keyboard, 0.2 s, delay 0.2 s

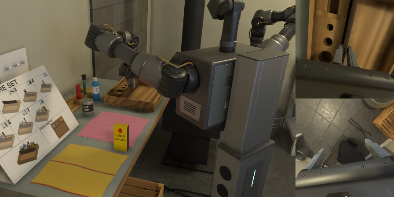R 645 494 1666, 0 100 0, -83 0 -56, 110. L -73 577 1485, 7 97 25, 96 0 -28, 13. Base. Camera 638, 1 40 92, 100 -3 0

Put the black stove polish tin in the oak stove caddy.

L> a1 r12 s3 z7
